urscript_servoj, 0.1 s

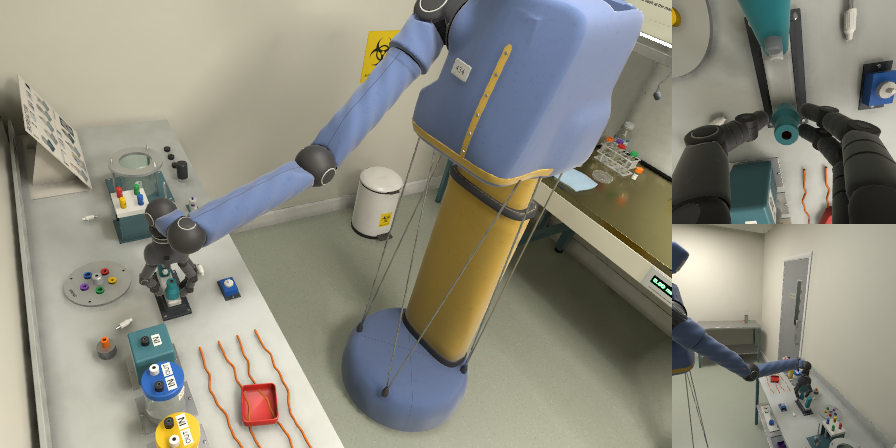R joints 44 -3 -13 47 86 -97 124, 928 -202 78, -1 1 -100, -95 32 2, 40, tips 0 -32 176, 15 31 178, -15 30 178. Torso joints 926. Base. Camera 1231 767 1137, -52 -58 -62, -81 57 14
servoj([0.7657, -0.0549, -0.2304, 0.8132, 1.5021, -1.7014, 2.1672])
rq_move(188)
set_thumb([0.000, -0.032, 0.176])
set_index([0.015, 0.031, 0.178])
set_middle([-0.015, 0.030, 0.178])
set_torso([0.926])
set_base([0.000, 0.000, 0.0000])

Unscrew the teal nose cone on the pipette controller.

servoj([0.7590, -0.0487, -0.2420, 0.8258, 1.4836, -1.7127, 2.1971])
rq_move(204)
set_thumb([0.000, -0.024, 0.176])
set_index([0.015, 0.023, 0.178])
set_middle([-0.015, 0.022, 0.178])
set_base([0.000, 0.000, -0.0003])
